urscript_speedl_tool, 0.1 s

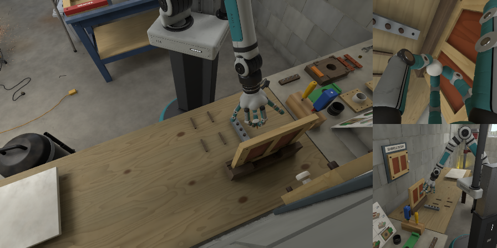R 235 698 408, 25 90 -36, -16 -33 -93, 22, tips 0 -19 146, 99 -32 140, 11 15 146, -11 16 146, -92 -30 144. Base. Camera 906, -6 86 50, 100 7 0

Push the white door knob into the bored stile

speedl(in_tool([0.009, 0.010, 0.002, -0.03, 0.00, -0.01]), a=5)
rq_move(242)
set_thumb([0.000, 0.000, 0.000])
set_index([0.000, 0.000, 0.000])
set_middle([0.000, 0.000, 0.000])
set_ring([0.000, 0.000, 0.000])
set_little([0.000, 0.000, 0.000])
set_base([0.000, 0.000, 0.00])
